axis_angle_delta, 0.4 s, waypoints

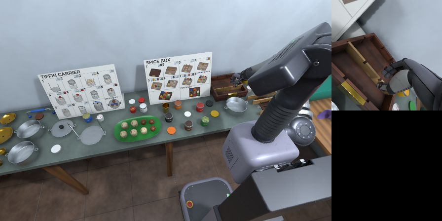R 605 -271 81, 0 -1 -100, 100 3 0, 19, tips 13 24 105, 20 55 105, 6 56 106, -8 34 55. Base. Camera -171 339 916, 61 -11 -78, -20 -98 -2

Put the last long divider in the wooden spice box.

position: -8.0 -15.0 -0.4; rotation: 0.53 0.07 -0.84 1.4; gripper: 1.9; thumb: 0.0 0.0 0.0; index: 0.0 0.0 0.0; middle: 0.0 0.0 0.0; ring: 0.0 0.0 -0.1
base: 0.0 0.0 0.0
